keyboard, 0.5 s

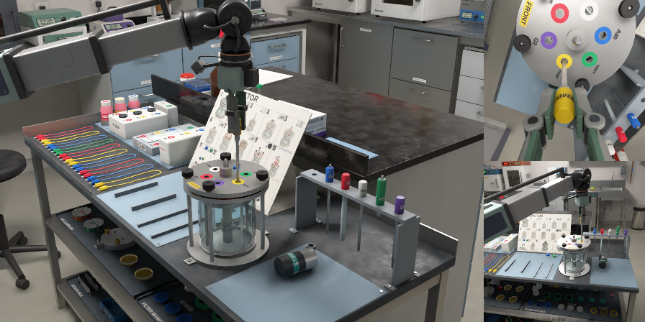R -17 392 1165, 0 100 0, 44 0 90, 17. Base. Camera 1501, -1 38 93, 100 2 0

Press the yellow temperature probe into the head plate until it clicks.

> f75 x17
